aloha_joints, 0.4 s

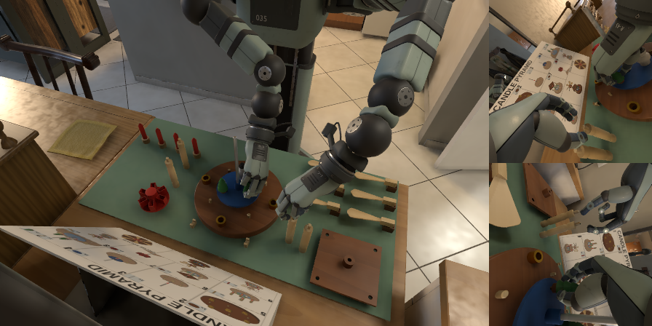R joints 100 -16 59 68 56 28 -35, 585 94 87, 28 -27 -92, 89 43 15, 13, tips 12 27 104, 20 51 105, 5 53 105, -8 36 47. L joints 119 27 21 73 -6 -26 -61, 640 213 143, 5 -5 -100, -70 71 -7, 29, tips 12 -19 105, 20 -60 105, 5 -61 105, -8 -34 55. Torso joints 727. Base. Camera 968 244 646, -61 -25 -75, -36 93 -2
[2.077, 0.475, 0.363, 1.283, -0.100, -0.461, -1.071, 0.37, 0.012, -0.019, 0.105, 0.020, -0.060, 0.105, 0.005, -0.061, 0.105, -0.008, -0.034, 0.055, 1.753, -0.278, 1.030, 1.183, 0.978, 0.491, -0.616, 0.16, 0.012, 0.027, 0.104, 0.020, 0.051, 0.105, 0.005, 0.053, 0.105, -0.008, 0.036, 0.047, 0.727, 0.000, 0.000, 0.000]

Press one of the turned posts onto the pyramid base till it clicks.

[2.077, 0.475, 0.363, 1.283, -0.100, -0.461, -1.071, 0.37, 0.013, -0.018, 0.104, 0.020, -0.061, 0.105, 0.005, -0.061, 0.105, -0.008, -0.034, 0.055, 1.755, -0.273, 1.030, 1.192, 0.977, 0.493, -0.614, 0.00, 0.012, 0.037, 0.101, 0.019, 0.046, 0.103, 0.005, 0.048, 0.103, -0.008, 0.036, 0.047, 0.727, 0.000, 0.000, 0.000]
